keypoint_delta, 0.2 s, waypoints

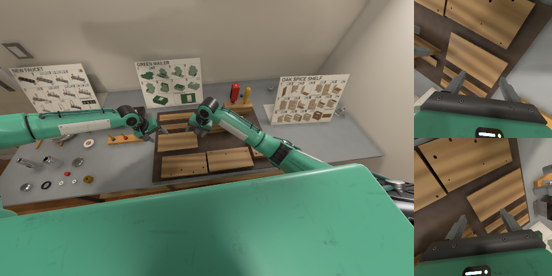R -63 623 420, -34 94 4, -93 -34 12, 80. L -256 627 396, 30 94 14, -87 33 -36, 80. Base. Head -9 58. Camera 761, 0 85 52, 100 0 0

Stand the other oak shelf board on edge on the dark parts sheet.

R485526491498500501499499501 L485528493500500499500500499 B500500500
